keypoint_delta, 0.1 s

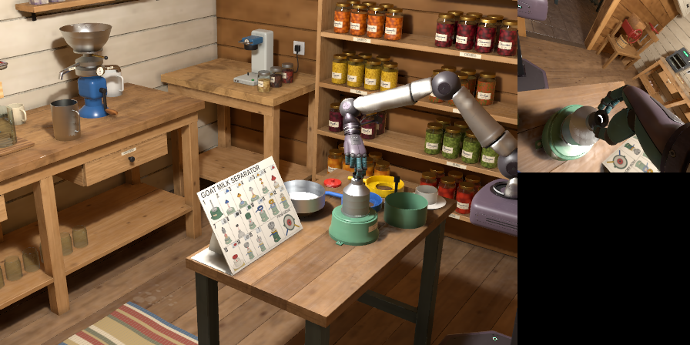R 360 928 2187, 1 100 0, 10 0 -100, 31, tips 15 23 124, 24 68 125, 6 70 125, -10 43 56, -22 42 51. Base. Camera 1178, 0 39 92, 100 0 0

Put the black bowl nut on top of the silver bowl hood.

R499504500502501484499501514t501511498i499495499m500495499r500500500l501499501 B500500500
